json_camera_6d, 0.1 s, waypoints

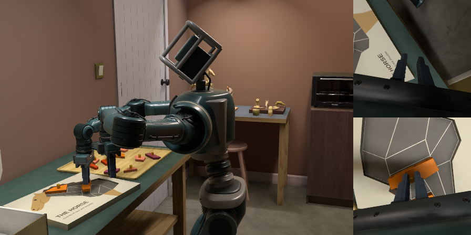R -371 260 1613, 1 98 19, -7 19 -98, 12. L -226 194 1371, 2 98 20, 37 18 -91, 22. Base. Camera 616, -2 -98 -20
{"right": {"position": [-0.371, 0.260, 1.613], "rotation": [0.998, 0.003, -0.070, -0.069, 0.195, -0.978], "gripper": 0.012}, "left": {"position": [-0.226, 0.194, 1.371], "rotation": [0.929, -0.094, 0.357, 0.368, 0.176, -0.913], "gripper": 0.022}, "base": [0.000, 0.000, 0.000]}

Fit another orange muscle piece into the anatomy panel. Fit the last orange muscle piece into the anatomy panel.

{"right": {"position": [-0.372, 0.266, 1.615], "rotation": [0.997, 0.005, -0.079, -0.078, 0.194, -0.978], "gripper": 0.000}, "left": {"position": [-0.227, 0.194, 1.372], "rotation": [0.929, -0.094, 0.357, 0.368, 0.175, -0.913], "gripper": 0.022}, "base": [0.000, 0.001, 0.001]}
